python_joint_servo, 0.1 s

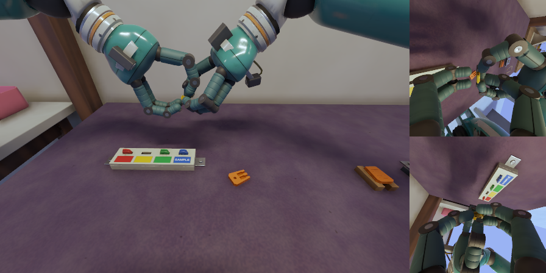R joints 62 36 -45 92 -92 66 32, 481 36 120, -1 71 -71, -93 -26 -25, 8, tips 0 -15 130, 12 5 129, -12 15 131. L joints 64 52 -53 98 -79 56 -43, 477 34 122, 3 -71 -70, 1 -70 71, 20, tips 0 19 130, 12 -18 130, -12 -18 130. Torso joints 476. Base. Head 0 36. Camera 195 0 244, 81 0 -59, 0 -100 0
right.servo_j([1.088, 0.629, -0.786, 1.605, -1.601, 1.147, 0.556])
right.gripper.move(0.008)
right.move_thumb(0.000, -0.015, 0.130)
right.move_index(0.012, 0.005, 0.129)
right.move_middle(-0.012, 0.015, 0.131)
left.servo_j([1.111, 0.904, -0.931, 1.713, -1.383, 0.973, -0.745])
left.gripper.move(0.020)
left.move_thumb(0.000, 0.019, 0.130)
left.move_index(0.012, -0.018, 0.130)
left.move_middle(-0.012, -0.018, 0.130)
torso.move(0.476)
base.move(0.000, 0.000, 0.000)
head.move(0.001, 0.629)

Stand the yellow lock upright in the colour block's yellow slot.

right.gripper.move(0.000)
right.move_thumb(0.000, -0.013, 0.129)
right.move_index(0.012, 0.006, 0.129)
right.move_middle(-0.012, 0.011, 0.129)
left.gripper.move(0.014)
left.move_thumb(0.000, 0.014, 0.130)
left.move_index(0.012, -0.014, 0.130)
left.move_middle(-0.012, -0.014, 0.130)
head.move(0.000, 0.626)
